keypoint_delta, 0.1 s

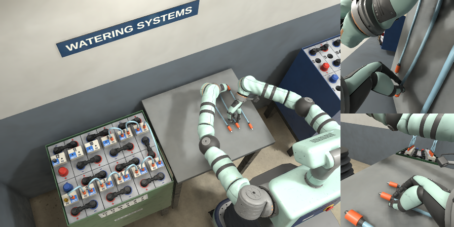R 365 1532 713, 24 82 -52, -92 2 -39, 4, tips 13 27 105, 13 52 105, 6 37 62. L 286 1522 895, -14 88 45, -93 4 -37, 0, tips 11 -31 105, 13 -48 106, 5 -38 53. Base. Camera 2394, 2 90 44, 100 -2 0

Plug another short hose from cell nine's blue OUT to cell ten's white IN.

R499503500505501502497501498t498502499i499501500m500500500 L500500500500501501500501501t502488496i502512496m500500500 B500500500
